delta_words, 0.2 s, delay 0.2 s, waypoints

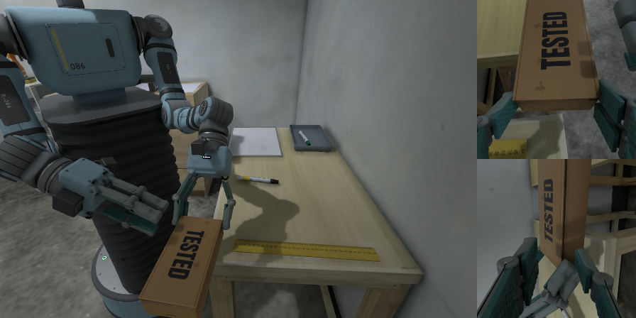R -163 275 289, 87 47 -13, -47 88 8, 40. L -79 312 319, -11 70 -70, -98 2 17, 80. Camera 421, -1 49 87, 100 3 0

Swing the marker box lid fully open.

R right 14 down 5 away 1 tipaway 0 L up 1 tipaway 0 close 5
